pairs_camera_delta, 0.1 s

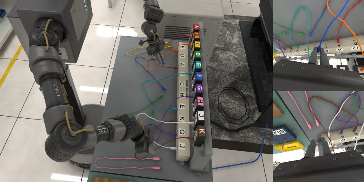R 74 263 1098, 49 56 67, 11 -80 59, 22. L 145 -175 1394, 37 77 52, 63 -62 47, 11. Base. Camera 1178, 1 -59 -81

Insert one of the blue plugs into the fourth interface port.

R: position x=+0 y=+0 z=+0 | L: position x=-3 y=+4 z=+1 rotation rx=+0.4 ry=-6.3 rz=-8.3 grip=-11 | base forward=+0 left=+0 turn_left=+0.0
